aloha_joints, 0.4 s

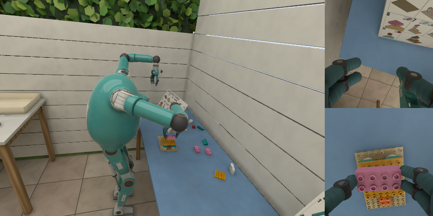R joints 75 58 -76 123 79 -81 -91, 354 -153 125, 0 1 -100, -99 15 0, 58, tips 0 -38 145, 12 37 146, -12 37 146. L joints 80 109 -65 108 -71 92 -53, 341 469 331, -1 0 -100, 30 -95 0, 50, tips 0 34 145, 12 -33 146, -12 -33 146. Torso joints 486. Base. Camera -19 -1117 827, 26 87 -42, 97 -24 9
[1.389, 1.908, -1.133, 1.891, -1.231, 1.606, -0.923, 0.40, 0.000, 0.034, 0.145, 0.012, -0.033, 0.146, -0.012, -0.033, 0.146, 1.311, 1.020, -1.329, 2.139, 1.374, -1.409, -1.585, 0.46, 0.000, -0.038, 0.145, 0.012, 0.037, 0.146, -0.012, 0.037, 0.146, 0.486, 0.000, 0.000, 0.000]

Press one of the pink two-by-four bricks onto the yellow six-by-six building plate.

[1.389, 1.909, -1.133, 1.891, -1.230, 1.605, -0.923, 0.40, 0.000, 0.034, 0.145, 0.012, -0.033, 0.146, -0.012, -0.033, 0.146, 1.264, 0.971, -1.376, 2.107, 1.293, -1.371, -1.656, 0.34, 0.000, -0.017, 0.140, 0.012, 0.020, 0.143, -0.012, 0.020, 0.143, 0.486, 0.000, 0.000, 0.000]
